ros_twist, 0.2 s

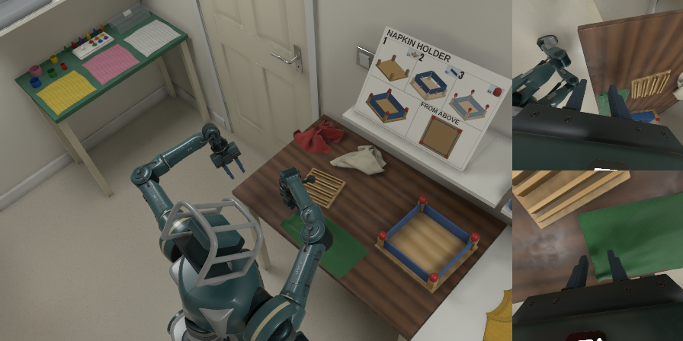R 475 137 801, 0 -5 -100, -1 -100 5, 36. L 400 386 902, 6 -42 -91, 93 -30 20, 40. Base. Camera -169 -654 2369, 33 53 -78, 73 -67 -14

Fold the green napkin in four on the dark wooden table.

right_twist: {linear: {x: -0.003, y: 0.009, z: -0.048}, angular: {x: -0.02, y: 0.01, z: 0.00}}
right_gripper: {position: 0.036}
left_twist: {linear: {x: 0.000, y: 0.000, z: 0.000}, angular: {x: 0.00, y: 0.00, z: 0.00}}
left_gripper: {position: 0.040}
cmd_vel: {linear: {x: 0.000, y: 0.000}, angular: {z: 0.00}}
